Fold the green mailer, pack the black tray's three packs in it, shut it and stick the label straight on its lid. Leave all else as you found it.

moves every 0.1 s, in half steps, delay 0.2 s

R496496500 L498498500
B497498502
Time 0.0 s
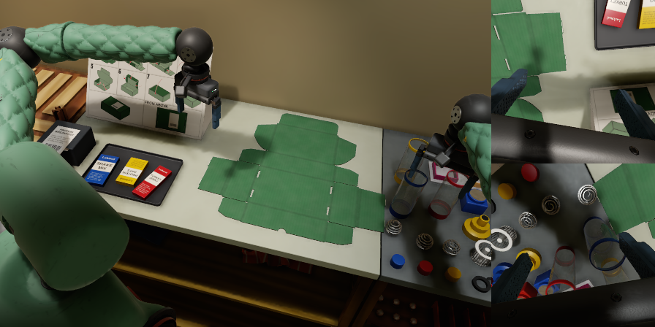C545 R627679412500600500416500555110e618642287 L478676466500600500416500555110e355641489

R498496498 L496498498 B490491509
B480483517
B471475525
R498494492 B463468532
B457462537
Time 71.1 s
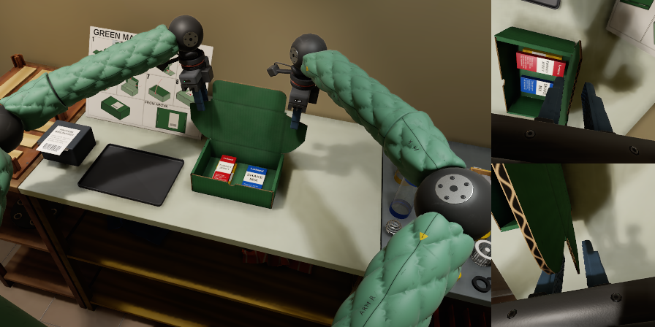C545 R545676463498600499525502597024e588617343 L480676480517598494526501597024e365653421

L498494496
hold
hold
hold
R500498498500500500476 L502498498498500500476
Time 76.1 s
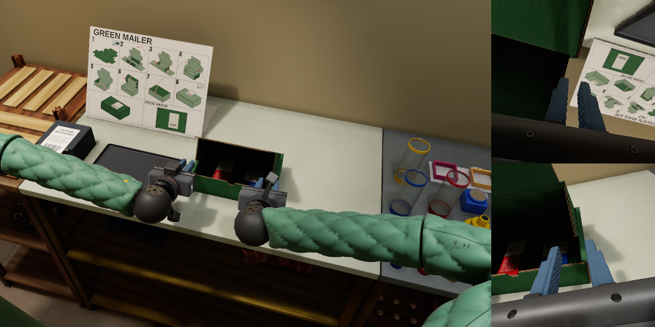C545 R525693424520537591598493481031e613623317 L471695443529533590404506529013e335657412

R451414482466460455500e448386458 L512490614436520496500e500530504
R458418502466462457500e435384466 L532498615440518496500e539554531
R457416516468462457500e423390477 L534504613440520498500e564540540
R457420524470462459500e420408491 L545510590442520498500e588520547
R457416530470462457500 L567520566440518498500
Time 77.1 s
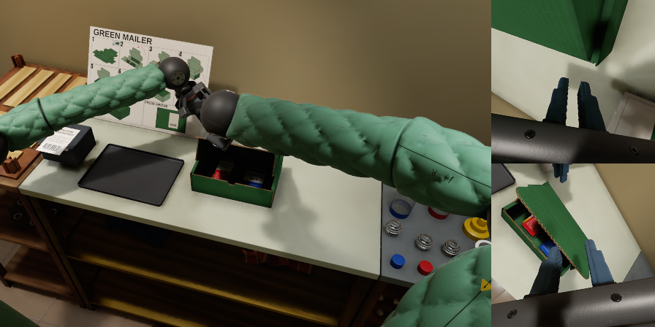C545 R502652431509575566549439562031e583577304 L491701484550587494418549529013e353666420

R488506543485480479500e462514563 L539540474470510499500
hold
hold
hold
R502500500500500500500
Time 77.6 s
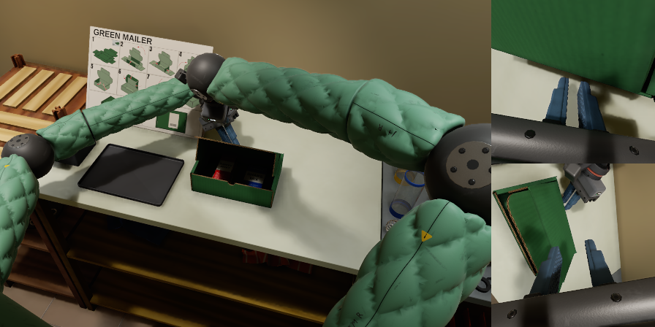C545 R498652443515582555521443579031e571577319 L503712478548579462421558521013e374677424

hold
L502502502
L502500500
L500498498
hold
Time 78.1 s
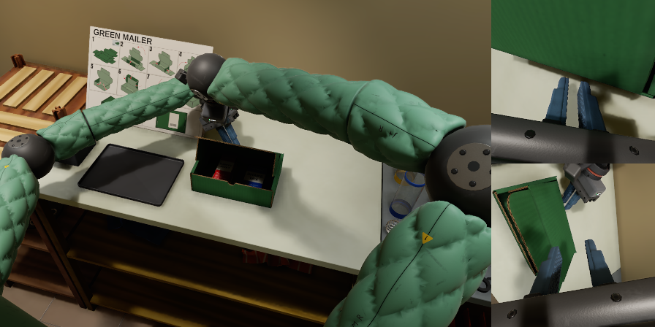C545 R498653444515582555521443579031e571577319 L504713479548579463421557521013e375678424

hold
hold
R495514484500500500539 L500498496500500500487
R491528472 L498498492
R493536480 L496496488
R498534500 L494496488
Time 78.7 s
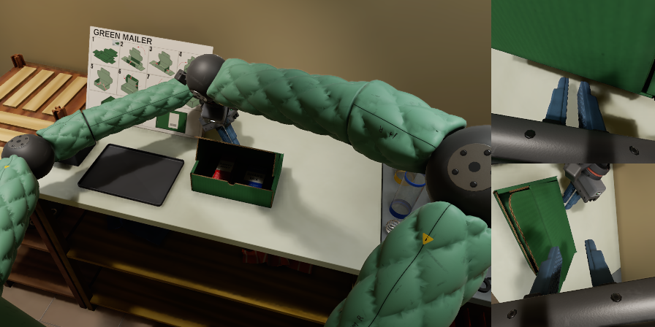C545 R498654443515582555521443579031e571577319 L504714478548579463421558521011e375678424

R500528510
R502518510
R502514502
R502516492502500500500e495508516
R499520486506500498500
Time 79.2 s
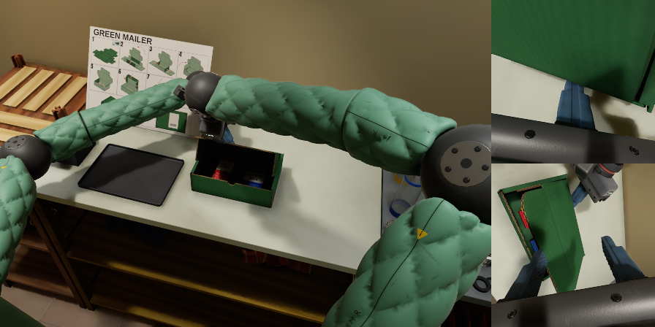C545 R497662443515582555521443579070e571579322 L502714477548579463421558521000e373678424

R497526484512500496500
R497534486514500495500
R500542488514500495500
R502550496512500498500e507530536
R504552506e522552549 L502498492
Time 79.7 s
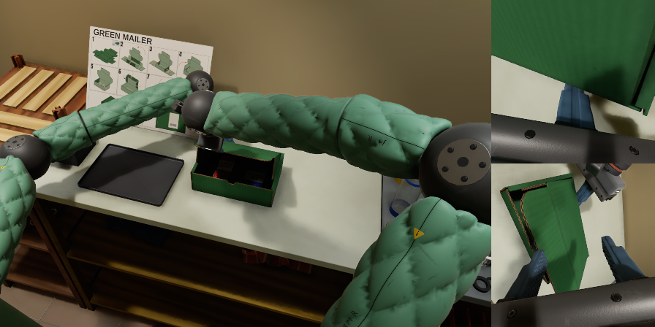C545 R496668439516578560519438576070e569577322 L502713477548579463421558521000e373678424

R509554518500502500500e518556553
R511556524494502502500
R509552526484500505500
R509546526476500507500
R509540526472500507500
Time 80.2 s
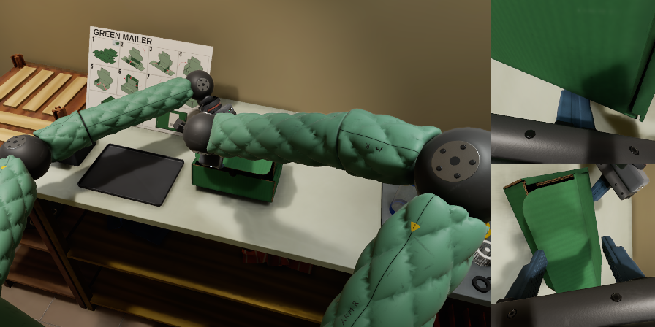C545 R496683441516579559520439577070e573588331 L502713478548580463421558521000e373678424

R507530522472500507500
R505524518474500507500e500546546
R505524514478500507500e498542542
R504528508484500505500
R504538504488500502500
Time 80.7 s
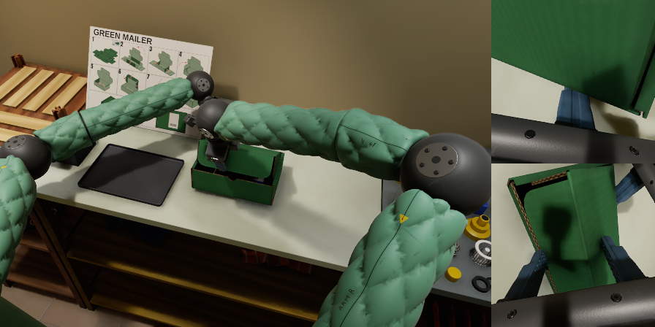C545 R498692446510592538523461589070e574596339 L503714477548579463421558521000e373678424

R502536496480502505500
R500532490472502507500
R500522492478500507500
hold
hold
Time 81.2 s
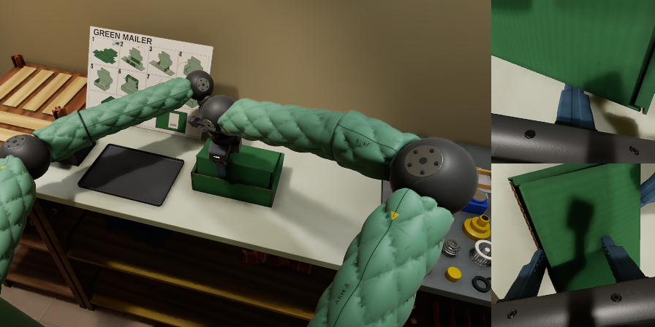C545 R498700446506598521525478594070e575604345 L502713477548580463421558521000e373678424

hold
R502504498490500502515 L471460525516512507532
R502508498480500505500 L440422552533524513500e516438501
R500510492476500507500 L422398543539526517500e494418496
R497510486478500507500 L415398515539524517500e470424491
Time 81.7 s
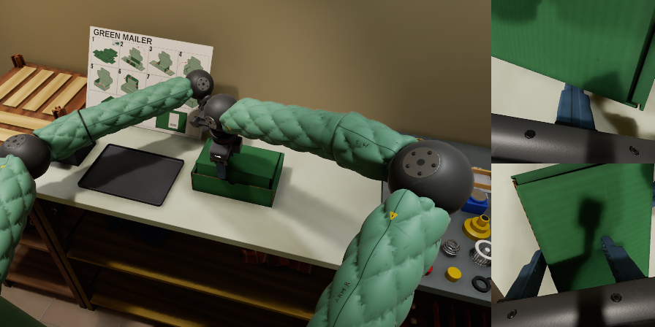C545 R498701446504599515525485596070e576607347 L500711479545582465421555526000e373676424

R497508486482500505500 L408398495539526517500e445434482
R500508488486500503500 L399410484541526516500e431444479
R500508492490500502500 L391442470541526516500e413462473
R500514494 L380472459539526517500e393480464
R500510496496500502500 L376492453537526517500e386494458
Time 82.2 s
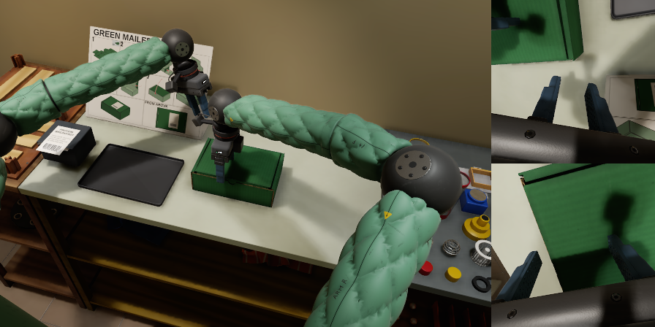C545 R497704444500600498525502597085e575612351 L476685484527596490425527560032e358654420

R502498496 L378500451537526517500e386504452
R516462497500500508500 L376504449537524517500e380510443
R534426501505500514500 L378502449537524515500e388514438
R568424507507502518500 L380500447537524515500e385518428
R597448514509502518500 L376500447537526517500e383526418
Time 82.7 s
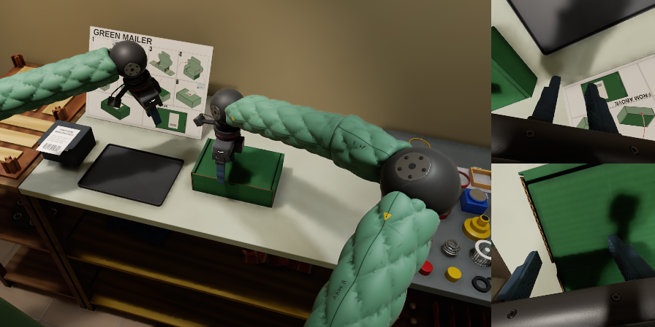C545 R499700444496600497525504597085e580613347 L439683471513596524443487581032e317652402

R611468520509500516500 L376502449537526517500e387536410
R615474522507500516500 L374504451537524515500e384542396
R607474520507500514500 L378504453535522515500e396544392
R605476518507500514500 L378502453535524515500e397548378
R568482509504500510500 L384500452535524515500e405550370
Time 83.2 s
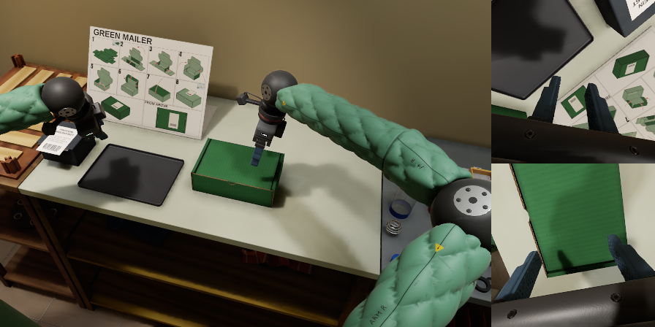C545 R525688449480598504526501597085e598620335 L405684457509584554466452581032e284661373

L388502452535522513500
R502498500 L392510460535522515500
L401520470537524515500
L417538487539526515500
L459570522541526516500
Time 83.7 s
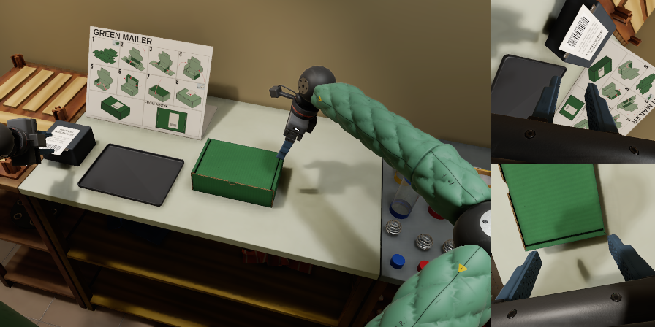C545 R537686451475597506525500597085e603623332 L374686446513563576491424564032e261676333

R502498498 L494584544537522515500
L507558532520514509500
hold
hold
hold
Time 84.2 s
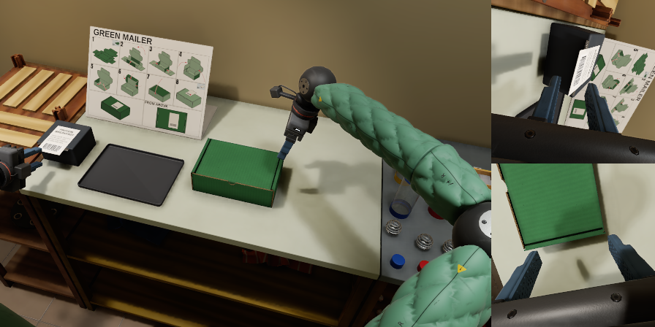C545 R537686452475597506525500597085e603623332 L367702451522543588511410541032e258679321

hold
hold
R502500498 L502496498
L502492496
R504496496 L502490494
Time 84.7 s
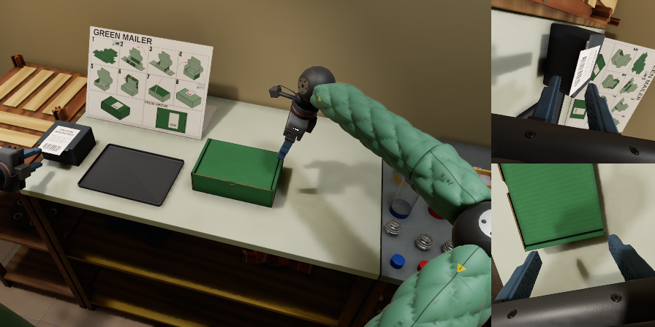C545 R537686451475597506525500597085e602623332 L366702451522542588511409541032e258679321

hold
hold
R500498498
L502498502
L509502518506500498500
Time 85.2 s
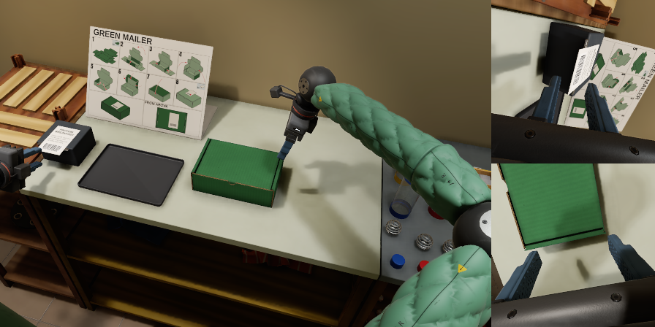C545 R537686451475597506525500597085e603623332 L367701450522542588511409541032e257679321

L513506534512500498500
L513506536512500498500
L509504530510500498500
L507498520
L505496514
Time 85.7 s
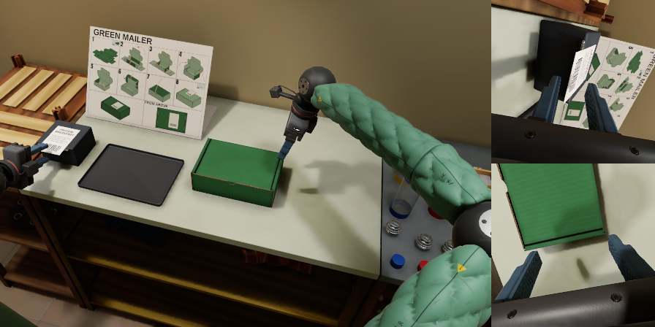C545 R537686451475597506525500597085e603623332 L369703457523536590509407535032e259678326

L502494506
hold
L502496498
hold
hold
hold
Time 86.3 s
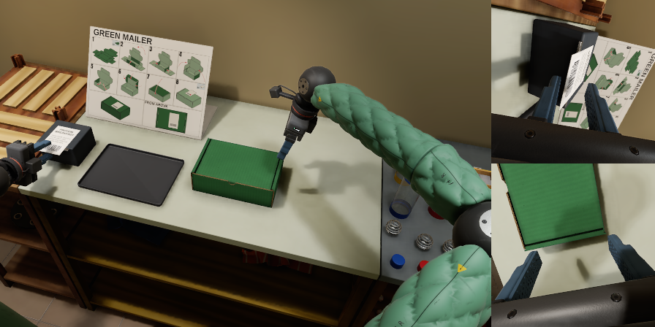C545 R537686451475597506525500597085e603623332 L370703460523534591509406533032e260678329

L500496496
hold
L500494496
hold
hold
hold
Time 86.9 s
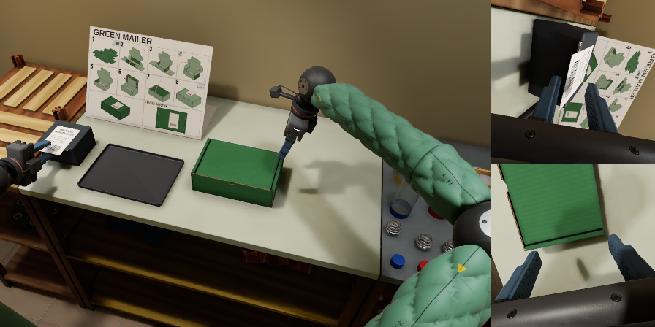C545 R537686451475597506525500597085e603623332 L369703460523534591509406533032e260678329

R502498498500500500460 L500496498500500500468
R502498498500500500460
R502496496500500500460
R502496496502500500476
L502500496500500500500
R500498498
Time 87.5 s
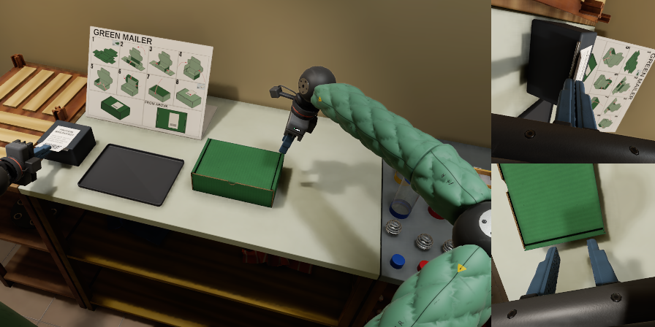C545 R537686451475597507525500597030e603623332 L369702460523534591508406533000e260678329

L502498496
L502494496
L502484498
L502466500
L506438500
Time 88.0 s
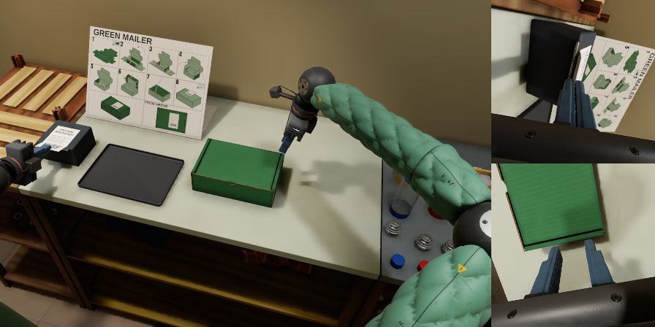C545 R537686451475597507525500597030e603623332 L369701460523534591508406533000e260678329

L512406494
L538402489
L582436487
L616474486e546474608
L628492485e555468618
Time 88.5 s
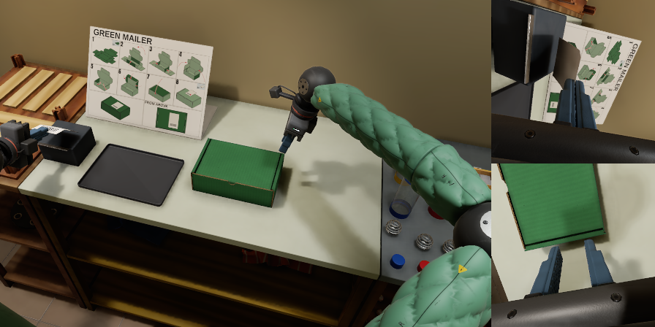C545 R537686451475597507525500597030e603623332 L375683459523534591508406533000e261676332

L629496483e565466624
L627498481e573468623
L625498481e581470621
L629496481e595470624
L629498483e601474620
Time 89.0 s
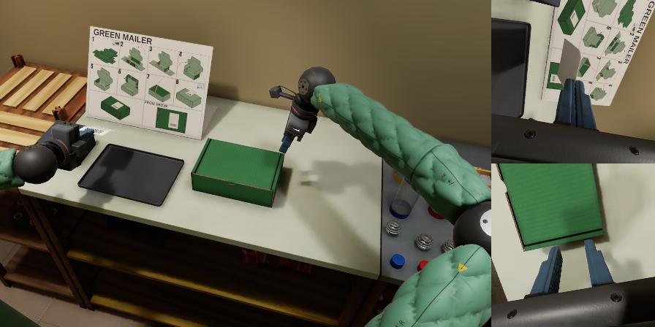C545 R537686451475597507525500597030e603623332 L409683456523534591508406533000e275668362

L629498483e612474616
L627498483e618476608
L625498483e620478598
L627498481e634486593
L627498483e633486583
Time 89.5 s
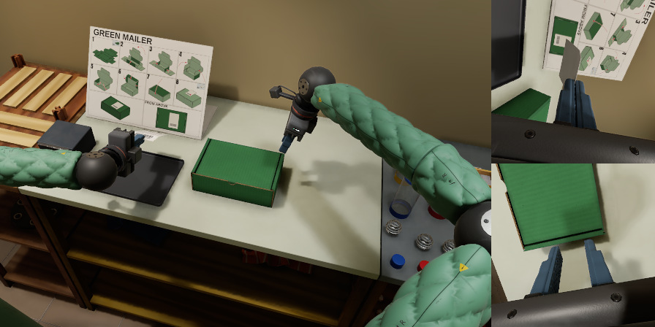C545 R537686451475597507525500597030e603623332 L444683452523534591508406533000e302660392

L627500483e639490575
L627498483e641490565
L627498481e642494557
L627498481e642496547
L627496483e642500539
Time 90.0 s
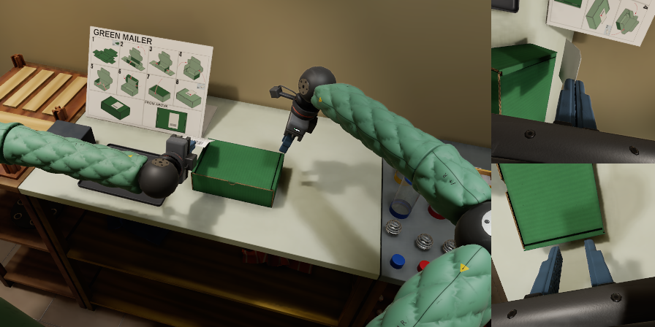C545 R537686451475597507525500597030e603623331 L481684448523535591508406533000e345654416

L627498483e639504531
L602496486e613506520
L548498490
hold
L494496498
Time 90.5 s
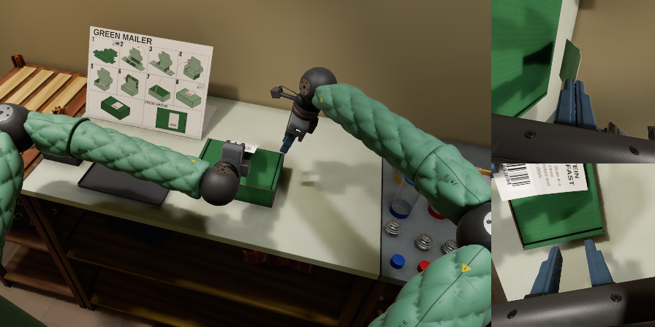C545 R538686451475597507525500597030e603622331 L509684444523535591509406533000e374653422

hold
hold
hold
L496498500
R496496500
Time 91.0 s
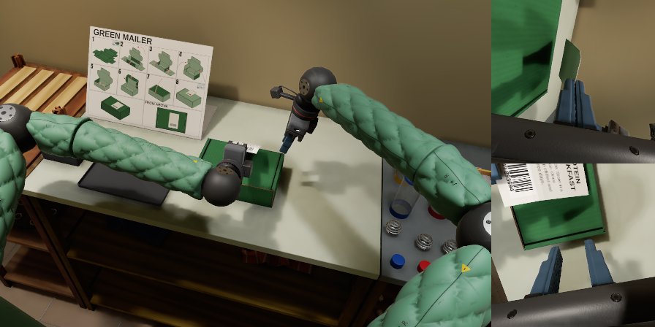C545 R538686451475597507525500597030e603622331 L509684444523534591509406533000e375653423

hold
L498498498
hold
R494498498 L498500498
R470502505498500494500 L500514498
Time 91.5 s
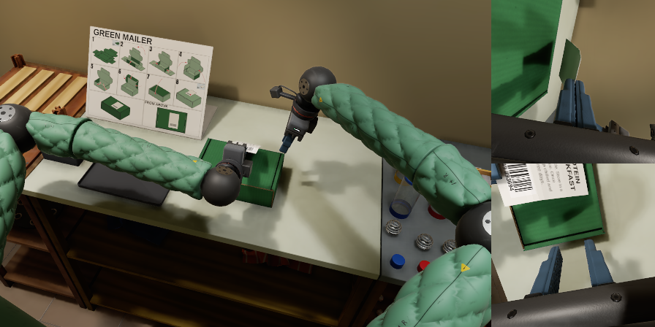C545 R537686451475597507525500597030e603622331 L509684444523534591509406533000e374653422

R442508514495500486500e444488556 L500532498
R425514521495500484500e428482567 L498540498
R423514521495500484500 L496536496
R427518519497500482500 L498534488
R435524516497500482500 L497534484
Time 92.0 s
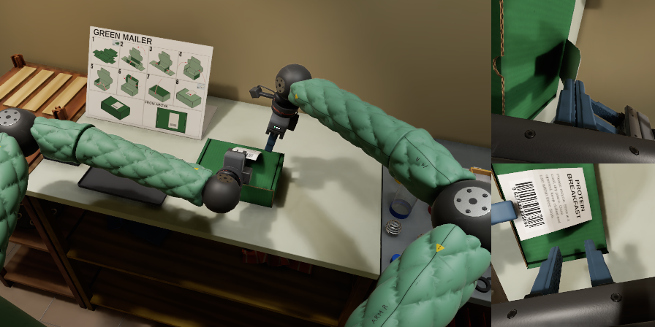C545 R525689455484599504525500597030e594619339 L509691444523534591508406533000e375657423

R452540512495500482500 L497534486e502524504
R472558507495500482500 L496534490e504520502
R488554502e467522537 L498520494
R496538498
R502522496
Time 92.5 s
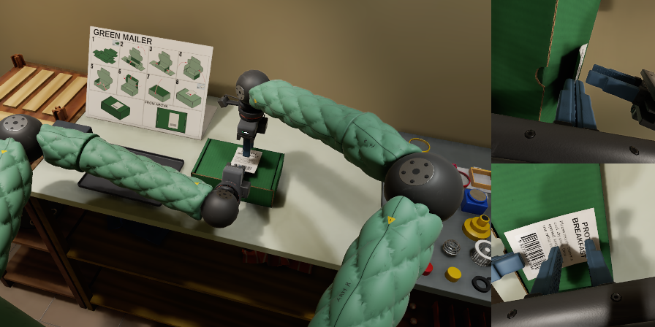C545 R512702459500600500525500597030e577617353 L509701442523534591508406533000e376662424

R502518496
R500510498
hold
hold
L498492498502500500513
